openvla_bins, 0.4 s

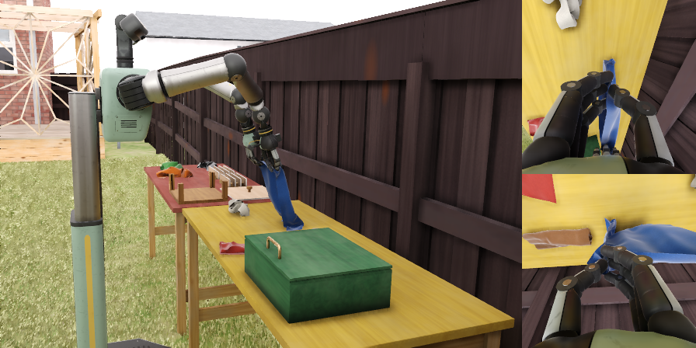R 64 -32 2106, 28 92 28, -34 -17 92, 0, tips 0 -11 144, 23 -2 145, 0 7 148, -23 -2 145. L -4 -60 2277, 32 90 29, 88 -39 25, 0, tips 0 7 146, 23 -3 146, 0 -10 149, -23 1 146. Base. Camera 634, 1 -98 -18

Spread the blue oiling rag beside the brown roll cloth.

102 153 124 127 127 136 0 128 128 128 128 128 128 128 128 128 128 128 128 102 153 123 127 128 130 0 128 128 128 128 128 128 128 128 128 128 128 128 128 128 128
